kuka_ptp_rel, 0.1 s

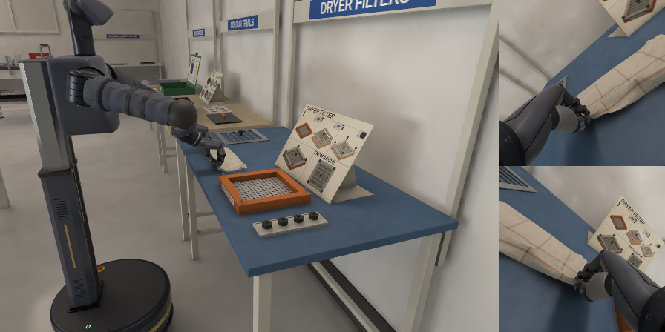R joints 78 32 -113 117 11 -76 106, 515 -75 897, 27 1 -96, 96 5 27, 0, tips 15 37 124, 21 50 126, 4 50 125, -13 47 122, -28 49 109. L joints 53 51 -87 124 4 -76 89, 501 172 897, 27 2 -96, -96 -5 -27, 0, tips 16 -37 125, 23 -51 126, 4 -48 125, -12 -46 122, -27 -49 109. Torso joints 742. Base. Camera 265 -1396 1388, 27 90 -36, 96 -28 0

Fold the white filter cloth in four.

R: PTP_REL {A1 -0.69, A2 -0.11, A3 -0.21, A4 -0.11, A5 -0.77, A6 -0.16, A7 0.34}
L: PTP_REL {A1 -0.76, A2 -0.19, A3 -0.26, A4 -0.30, A5 -0.99, A6 0.15, A7 0.45}
